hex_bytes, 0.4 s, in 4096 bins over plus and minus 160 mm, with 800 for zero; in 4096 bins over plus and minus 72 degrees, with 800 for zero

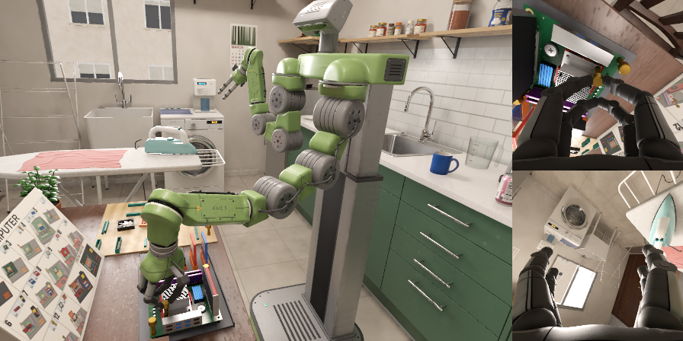R -125 143 1650, -45 62 65, -54 39 -74, 126, tips 18 -74 147, 18 74 147, -18 74 147, -18 -74 147. L -204 543 588, -13 99 12, -71 -1 -71, 11, tips 19 13 146, 18 -14 146, -18 -4 143, -18 6 143. Base. Camera 1381, 1 34 94, 100 -4 0

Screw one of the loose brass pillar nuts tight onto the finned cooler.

80080080080080080000080080080080080080080080080080080080080A7CD8008427FE976FEE800800800800800800800800800800800800800800800
